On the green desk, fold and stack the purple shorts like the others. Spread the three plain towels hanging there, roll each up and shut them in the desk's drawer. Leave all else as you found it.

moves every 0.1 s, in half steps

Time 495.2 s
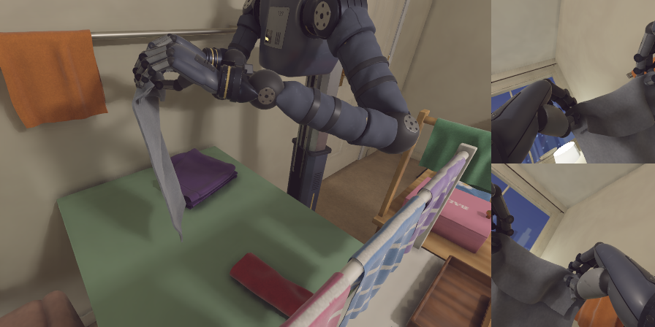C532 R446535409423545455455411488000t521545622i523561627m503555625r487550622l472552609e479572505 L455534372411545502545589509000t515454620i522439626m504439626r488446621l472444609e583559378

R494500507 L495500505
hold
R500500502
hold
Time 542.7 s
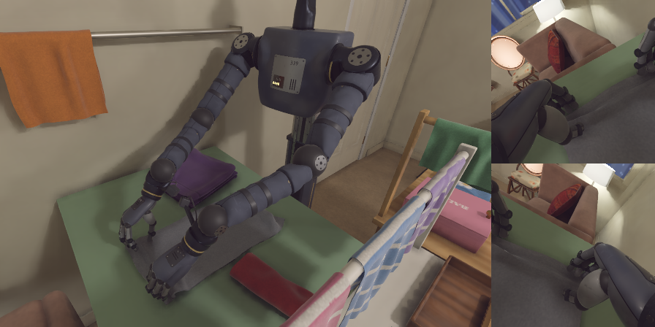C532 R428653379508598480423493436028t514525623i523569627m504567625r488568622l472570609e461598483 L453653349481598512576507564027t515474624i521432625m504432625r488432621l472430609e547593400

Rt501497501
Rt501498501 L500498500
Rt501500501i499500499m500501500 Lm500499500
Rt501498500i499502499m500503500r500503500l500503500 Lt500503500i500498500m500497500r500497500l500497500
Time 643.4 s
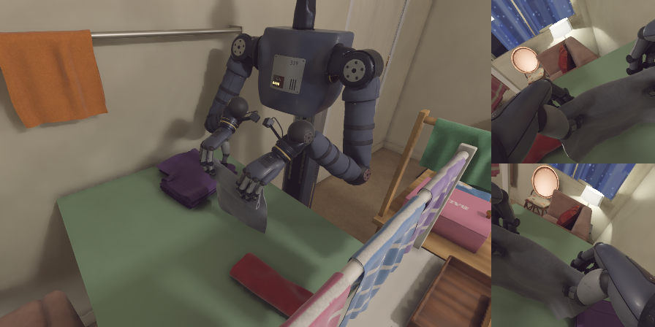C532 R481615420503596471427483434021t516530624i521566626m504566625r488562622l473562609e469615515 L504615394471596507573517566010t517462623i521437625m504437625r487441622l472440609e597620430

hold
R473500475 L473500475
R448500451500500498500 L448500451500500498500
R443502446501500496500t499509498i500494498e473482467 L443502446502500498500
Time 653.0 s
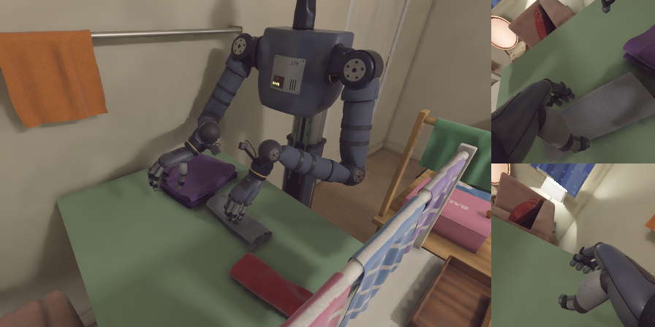C532 R441627412474594476417466456055t515512624i521582625m504582625r487582622l472584609e463611513 L500645409501599515574490567075t515498624i521408625m504408625r487407622l472406607e593621430

L497538503498500500500
L497540505
L497534505t500499500i500501500m500501500r500501500l500501500
L497526503498500500500
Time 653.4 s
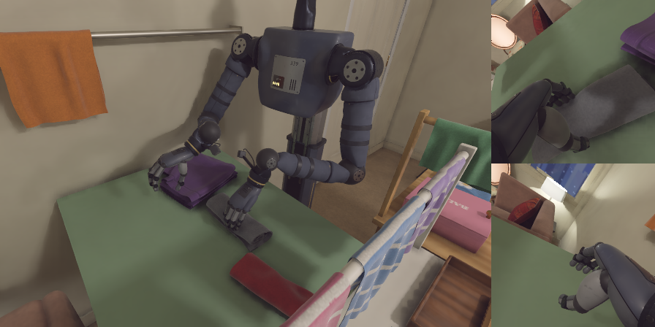C532 R441627412474594476417466456055t515512624i521582625m504582625r487582622l472584609e463611513 L499654410501599514574490567074t515498624i521408625m504408625r487408622l472407608e594621432

L500516502
L500508502
hold
Lm500500501r501500500
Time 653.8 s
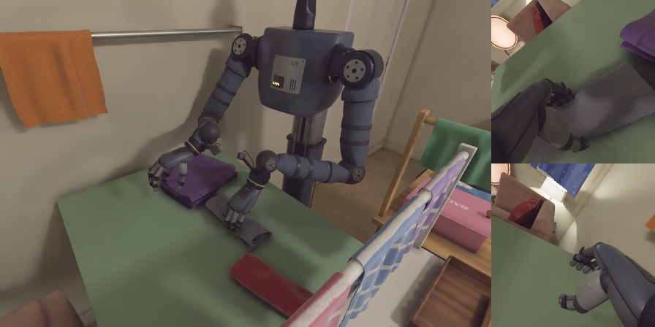C532 R441627412474594476417466456055t515512624i521582625m504582625r487582622l472584609e463611513 L499655410501599513574491567074t515498624i521409625m504409625r487408622l472407608e594621433

Lt500499500i500502500r501503500l500503501
Lt501493500i500504500m500502500r500507500l500506502
Lt501488501i500507501m500504500
L502502500t501487500i500507501m500505500r500506500l500504501
Lt500492500i500506500m500504500r500505500l500504500
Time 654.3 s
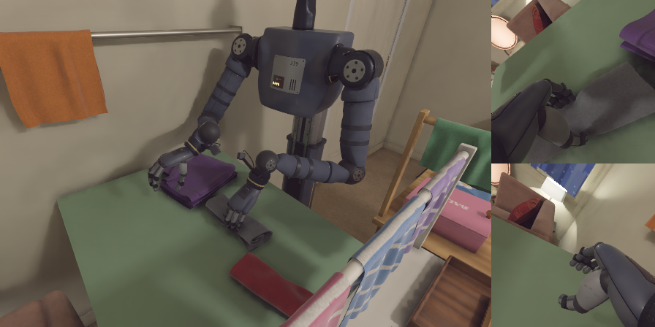C532 R441627412474594476417466456055t515512624i521582625m504582625r487582622l472584609e463611513 L499655410501599513574491567059t516487625i521415626m504413625r487414622l472413609e595621433

Lt500497500m500504500r500506500l500505500
L502502500500500498500i500503500m500503500r500505500l500502500
Lt500502500i500501500r500502500l500501500
L500500498t500505500i500499500m500499500r500497500l500497500
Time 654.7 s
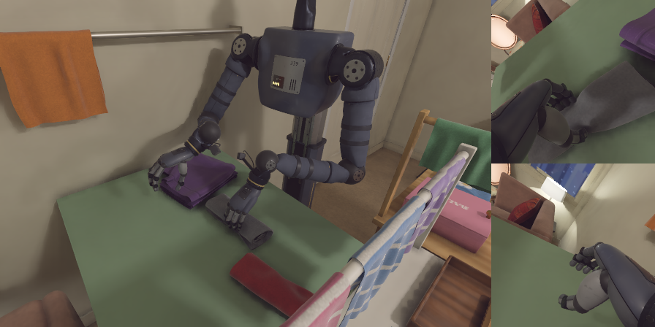C532 R441627412474594476417466456055t515512624i521582625m504582625r487582622l472584609e463611513 L499655410502599513574490567053t516485625i521418625m504416625r488420622l472417609e594621433

Lt499507500i500497500r500495500l500495500
Li500497500r500495500
Li500497500m500499500
L502500500
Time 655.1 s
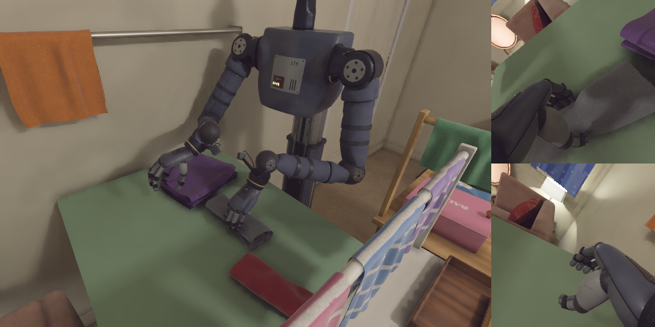C532 R441627412474594476417466456055t515512624i521582625m504582625r487582622l472584609e463611513 L499655410502599513574490567062t515492625i521415625m504415625r488414622l472412609e594621433

L507500497499500496500
L514500493498498489500
L522500486498498489500r500503500l500502500
L531498480498498489500t500495500i500504500m500502500r500506500l500506500
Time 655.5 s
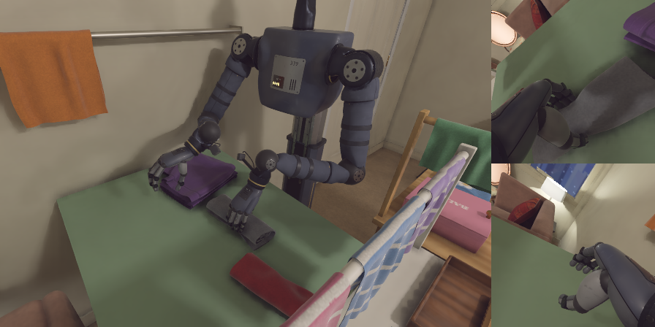C532 R441627412474594476417466456055t515512624i521582625m504582625r487582622l472584609e463611513 L502655408507599512573487567063t515492625i521414625m504415625r488414622l472413610e594621431

L542500477497498487500t501489499i500506500m500503500
L547500474496498489500t501486499i500508500m500504500
R502500500 L548500470498498489500t500491499i500506500m500505500r500504500l500503500
L550500468499498487500i500505500m500505500r500506500l500506500
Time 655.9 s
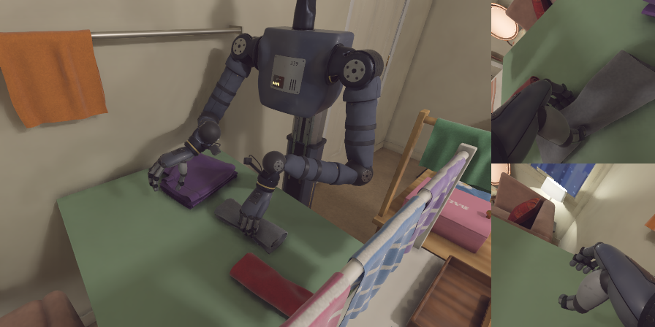C532 R441627412474594476417466456055t515512624i521582625m504582625r487582622l472584609e463611513 L512655402516598510570482569045t516480624i521421625m504419625r488420622l472419610e600620428

L546500468497498487500t500499500i500504500m500505500r500507500l500507500
L544500467496498489500m500504500r500506500l500506500
L543500465496500489500t500501500m500503500r500505500
R500500500 L544500461496500489500i500502500m500502500l500503500
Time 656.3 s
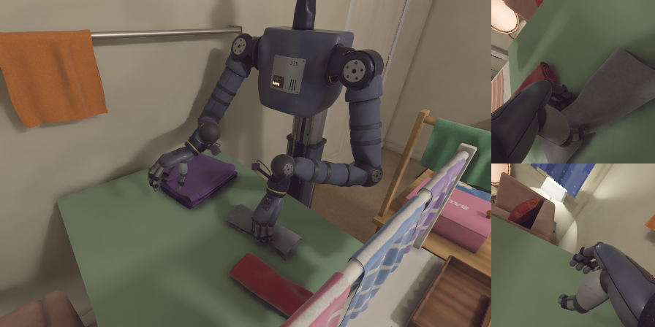C532 R442627412474594476417466456055t515512624i521582625m504582625r487582622l472584609e463611513 L523655394524597508568477570041t516480624i521424625m504424625r488428622l472426610e605617425

L545500457494500488500r500503500
L548500453494500488500m500501500
L548500450494500488500
L548500450494500488500
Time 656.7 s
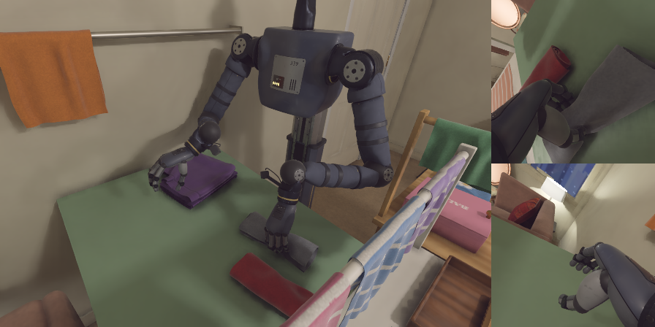C532 R441627412474594476417466456055t515512624i521582625m504582625r487582622l472584609e463611513 L534655384533594504565474571041t516481624i521425625m504425625r488430622l472428610e611614420

L546500451496500489500l500501500e527478471
L543500454496500489500
L538500459494500488500
L532500466494500488500
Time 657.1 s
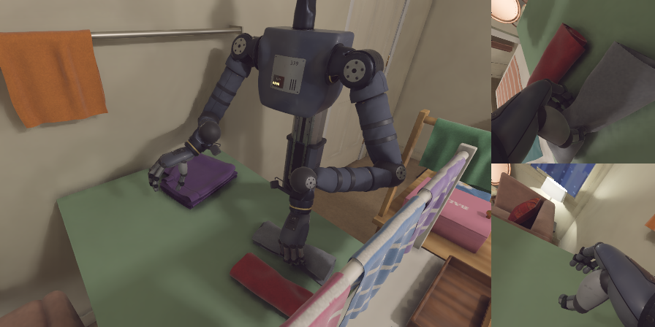C532 R442627412474594476417466456055t515512624i521582625m504582625r487582622l472584609e463611513 L543655374541591501563471572041t516481624i521425625m504426625r488430622l472429610e616610414

L522500476494500488500
L511500486494500490500t499500500
L506498493497502493500t499503500i500497500m500497500r500496500l500495501
Lt499509500i500491500m500490500r500487500l501490501
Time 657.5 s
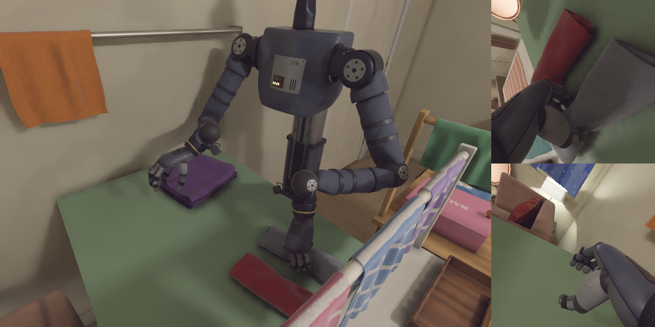C532 R441627412474594476417466456055t515512624i521582625m504582625r487582622l472584609e463611513 L547655370547588498562469573043t515482624i521425625m504425625r488430622l472428610e616609412

Lt500512500i500487500m500487500r500487500l500483499
Lt500510500m500489500r500487500l501488499
Lr500491499
Lm500498500l500497499
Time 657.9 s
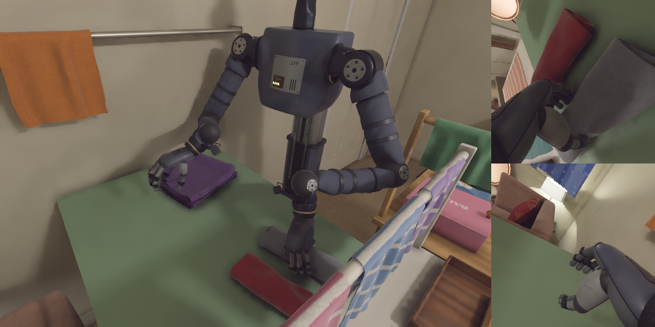C532 R442627412474594476417466456055t515512624i521582625m504582625r487582622l472584609e463611513 L547655370547588498562469572067t515494624i521412626m504411625r488413622l473411609e616609412

hold
Lt500503500i500497500m500497500r500496500l500495498
Lt500504500i500496500
Lm500497500
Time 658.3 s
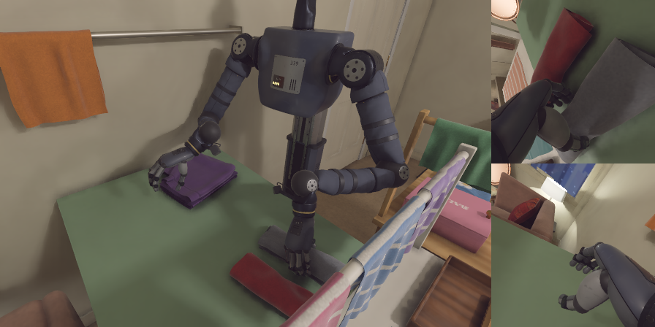C532 R442627412474594476417466456055t515512624i521582625m504582625r487582622l472584609e463611513 L547655370547588498562469572073t515497624i521409626m504409625r488408621l473410609e616609412

hold
L500498500t500503500i500497500m500496500r500496500l499495498
Lt500504500i500496500m500496500l499494498
L500494500
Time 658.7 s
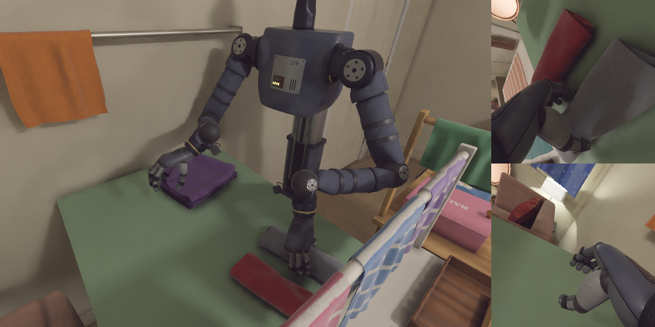C532 R442627412474594476417466456055t515512624i521582625m504582625r487582622l472584609e463611513 L547654370547588498562469572082t515502624i521405626m504405625r488404621l473405607e616609412

L495486503497502503500
L488478506497504505500
L482464508497504505500
L475450511499504506500
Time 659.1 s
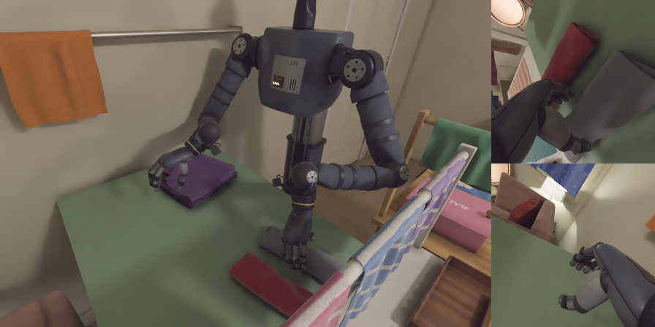C532 R442627412474594476417466456055t515512624i521582625m504582625r487582622l472584609e463611513 L544648371543590495565473571083t515503624i521404626m504404625r488404621l472403606e616609412

L468440513499506506500
L468438515497506505500
L479462510
L493488503
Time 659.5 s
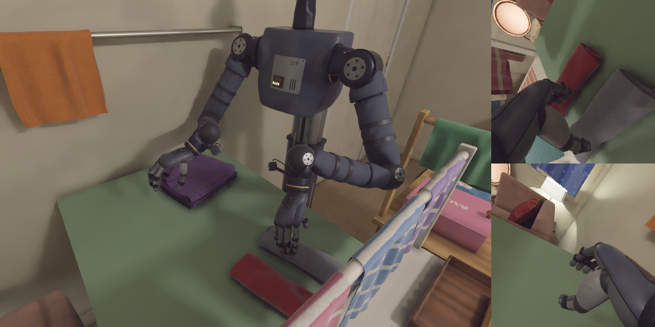C532 R441627412474594476417466456055t515512624i521582625m504582625r487582622l472584609e463611513 L538638373540591492568476570083t515503624i521404626m504404625r488404621l472403606e611609409

hold
hold
hold
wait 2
L502498500
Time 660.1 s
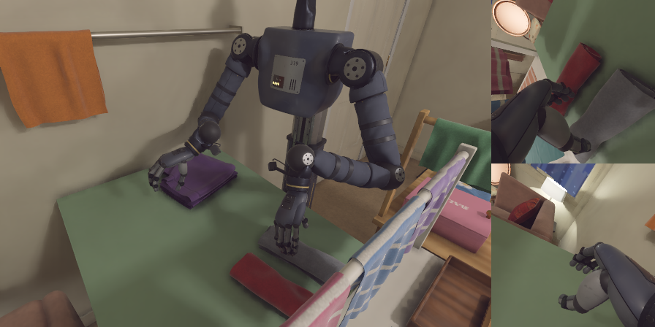C532 R441627412474594476417466456055t515512624i521582625m504582625r487582622l472584609e463611513 L538638373541591492568476570083t515503624i521404626m504404625r488404621l472403606e611609409

hold
hold
hold
L506532508502498502500t500499500i500501500m500501500l500501500
L513564513502496502500t500498500i499500500m500501500r500501500l500502501
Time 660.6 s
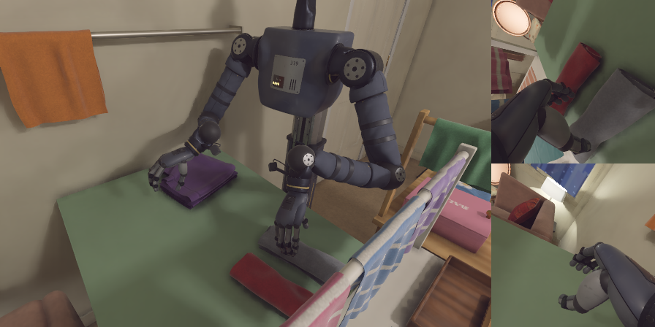C532 R441627412474594476417466456055t515512624i521582625m504582625r487582622l472584609e463611513 L539640374540591493567476570083t515502624i521404626m504404625r488404621l472403606e612609411

L515568516502496502500t500494501i499502500
L511558513502498502500t500498500i500502500m500502500r500502500
L510542510502498502500t500495500
L506526508502496502500t500501500i500499500m500501500r500502500l500501500
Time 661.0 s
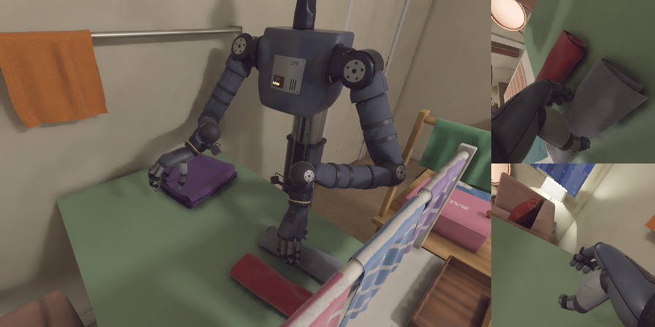C532 R442627412474594476417466456055t515512624i521582625m504582625r487582622l472584609e463611513 L542653377539592495566476571077t515498624i521406626m504406625r488406621l472405607e617610416

L502512502i500501500r500501500
Li500501500
Ll500499500
Lt500498500i500503500m500503500r500502500l500501501
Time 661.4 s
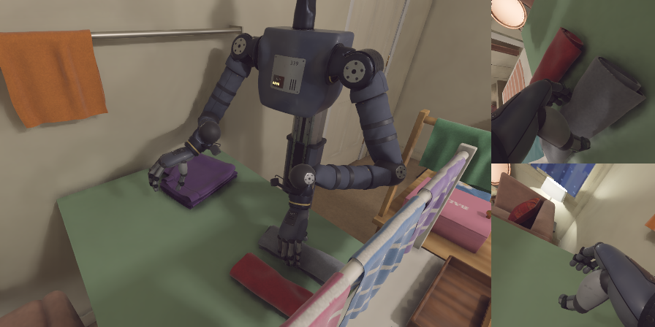C532 R441627412474594476417466456055t515512624i521582625m504582625r487582622l472584609e463611513 L542655377538592496565476572078t515500625i521407625m504406625r488407621l472405607e617611417

Lt500496500i500502500m500501500r500505500l500505502
Lt500498500i500502500m500502500r500502500l500501500
Lt500496500i500502500m500502500r500505500l500505501
Lt500498500i500503500m500503500r500501500l500501500
Lt500497500i500502500m500501500r500504500l500503501
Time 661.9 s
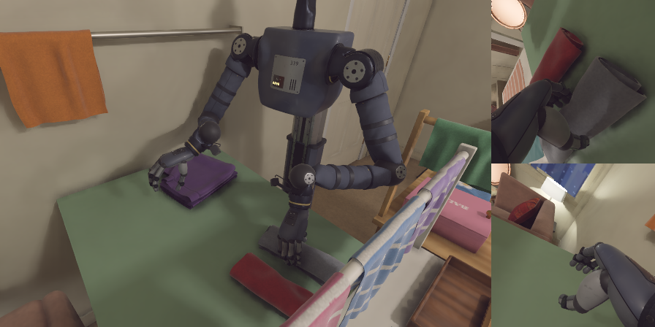C532 R442627412474594476417466456055t515512624i521582625m504582625r487582622l472584609e463611513 L542655377538592496565476572070t515495625i521410625m504410625r488412621l472410608e617611417

Lt500492500i500505500m500503500r500503500l500503501
Lt501486500i500508501m500504500r500504500
Lt501486499i500508500m500505500r500503500l500503500
L502500500t501489499i500508500m500506500r500505500l500505500
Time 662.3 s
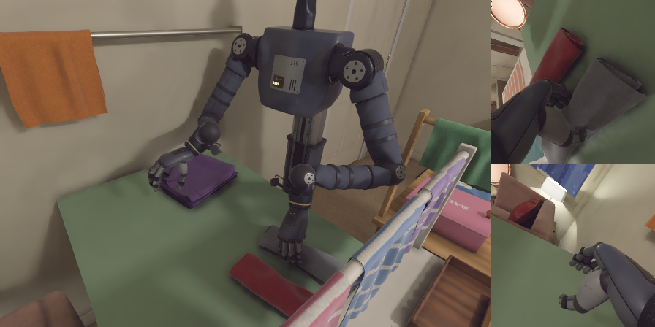C532 R441627412474594476417466456055t515512624i521582625m504582625r487582622l472584609e463611513 L542655377538592496565476572050t516481624i521418626m504415625r488416621l472414609e617611417

L502500498i500506499m500507499r500507500l500507500
L506500493500502498500t500498500i500505500m500506500r500508500l500508500
L511500488499504494500t499500500i500504500m500505500r500507500l500507500
L518500484497504493500t499501500r500506500l500505500
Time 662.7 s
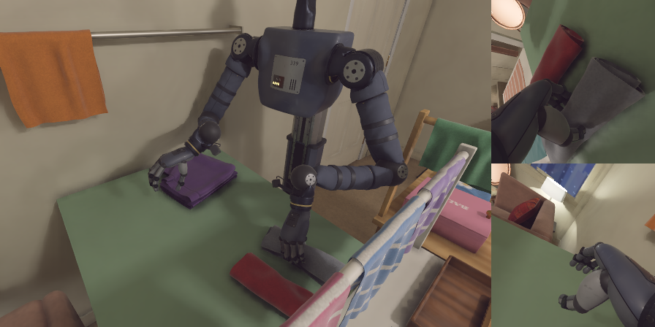C532 R441627412474594476417466456055t515512624i521582625m504582625r487582622l472584609e463611513 L544655375541591495566475571041t516479624i521424626m504422625r488425621l472424609e618610416

L522500483497504493500m500503500r500505500l500504500
L520500484499504494500
L513500487499504494500
Lt500504500i500498500m500497500r500496501l500497501
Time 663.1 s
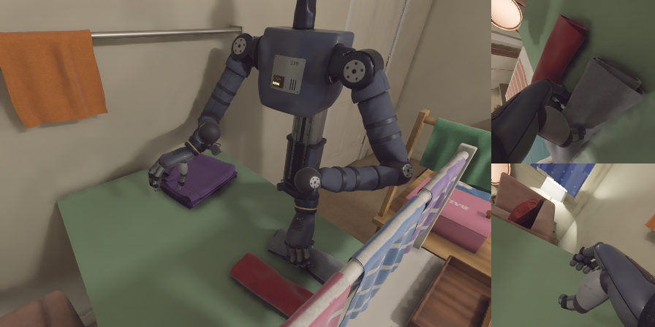C532 R442627412474594476417466456055t515512624i521582625m504582625r487582622l472584609e463611513 L548655372545589492567472569040t515480624i521424625m504424625r488429621l472427609e620608414

Lt500510500i500492500m500491500r500488501l500490501
Lt500514500i500488500m500488500r500483500l500484499
Li500490500l501489499
hold
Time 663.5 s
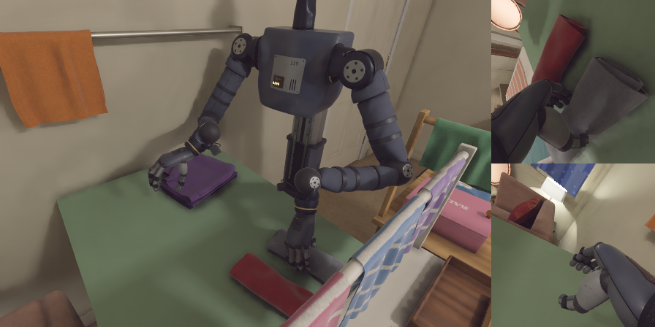C532 R442627412474594476417466456055t515512624i521582625m504582625r487582622l472584609e463611513 L548655372545589492567472569066t515493624i521413626m504412625r488412622l472411609e620608414

Ll501498500
L500500500l500498499
Lt500503500i500496499m500497500r500497500l500496499
Li501495499
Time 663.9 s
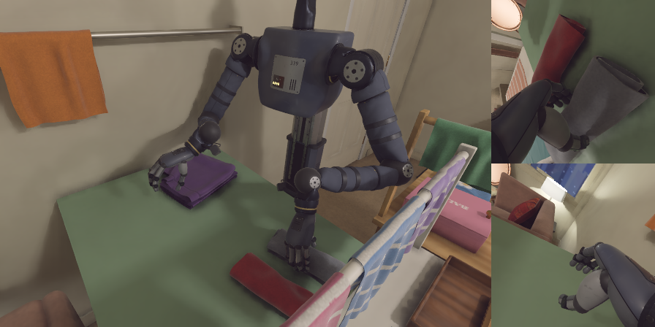C532 R442627412474594476417466456055t515512624i521582625m504582625r487582622l472584609e463611513 L548655372545589492567473569070t515496624i521411625m504410625r488410622l473409609e620608414

L502498500
Li500497500
L500500500
Li500500501
Lt500503500i500499500m500497500r500497500l500498499
Li500499500
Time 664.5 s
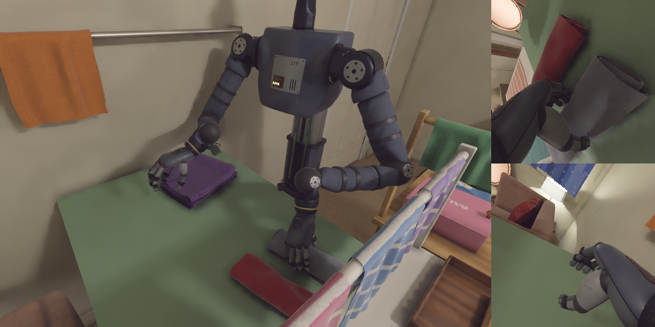C532 R441627412474594476417466456055t515512624i521582625m504582625r487582622l472584609e463611513 L548655372545589492567473569075t515498624i521407625m504408625r488408622l473407608e620608414

hold
L500498500
hold
hold
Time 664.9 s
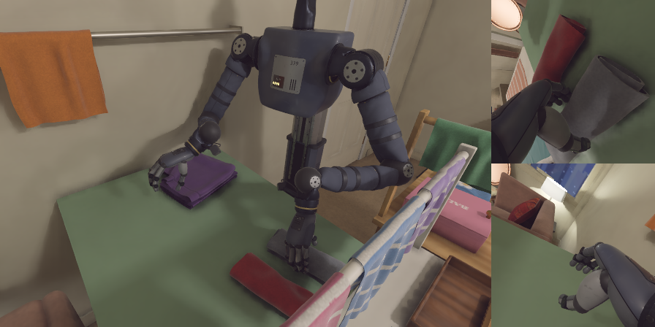C532 R442627412474594476417466456055t515512624i521582625m504582625r487582622l472584609e463611513 L548654372545589492567473569078t515500624i521406625m504406625r488406622l473405607e620608414

Lt500503500i500497500m500497500r500497500l500498500
hold
Ll500498499
hold
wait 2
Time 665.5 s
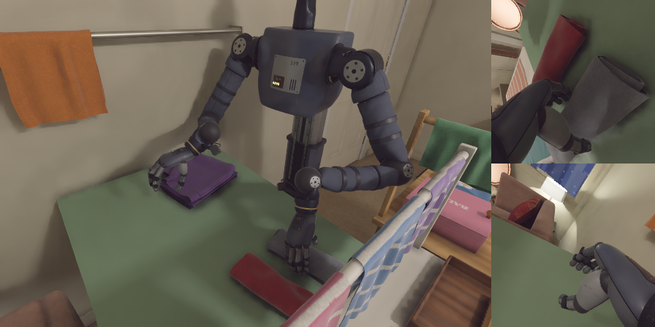C532 R442627412474594476417466456055t515512624i521582625m504582625r487582622l472584609e463611513 L548654372545589492567473569084t515503624i521404625m504404625r488403622l473405607e620608414

R504494499495502503500 L494476501500502502500
R509488498492502506500 L486454499499502506500
R511486496492500508500 L482448496496500507500
R512486494492500508500 L481450496497500505500
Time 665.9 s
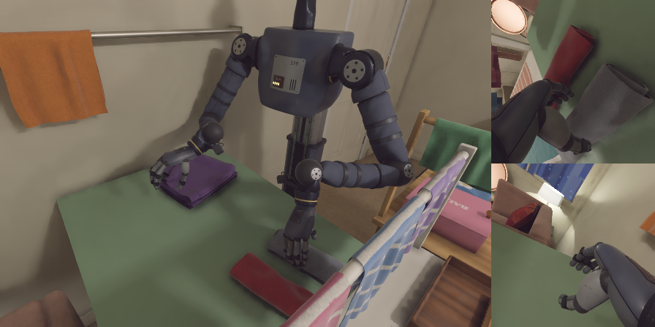C532 R443625412470591472418460458055t515512624i521582625m504582625r487582622l472584609e464612513 L545646371541591491568476569084t515503624i521404625m504403625r488403622l473405607e619607412

R512486494490502506500 L481452494499500506500
R512484492490502508500 L479452491498502508500i500501500m500501500l499498499
R516482491489500512500 L478454489493504513500
R518482492489500514500l500501500 L474456486486508517500t500499500i500501500r500501500l499499500
